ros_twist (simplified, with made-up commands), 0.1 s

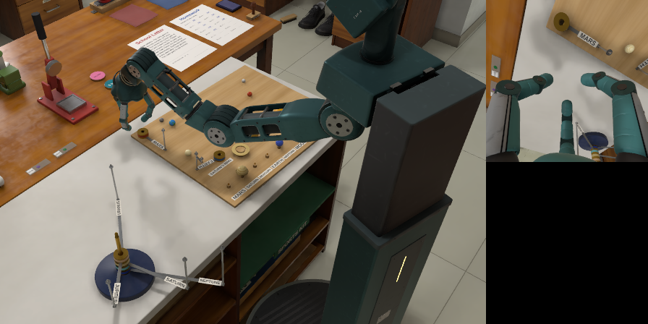R 622 297 155, 4 3 -100, -98 -21 -5, 48, tips 0 -32 152, 28 16 152, -28 16 152. Base. Camera -575 757 1167, 59 -42 -69, -57 -82 2

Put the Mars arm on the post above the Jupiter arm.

twist: {linear: {x: 0.166, y: -0.116, z: -0.099}, angular: {x: -0.01, y: 0.03, z: -0.25}}
gripper: {position: 0.048}
thumb: {thumb_x: 0.000, thumb_y: 0.000, thumb_z: 0.000}
index: {index_x: 0.000, index_y: 0.000, index_z: 0.000}
middle: {middle_x: 0.000, middle_y: 0.000, middle_z: 0.000}
cmd_vel: {linear: {x: 0.000, y: 0.000}, angular: {z: 0.00}}
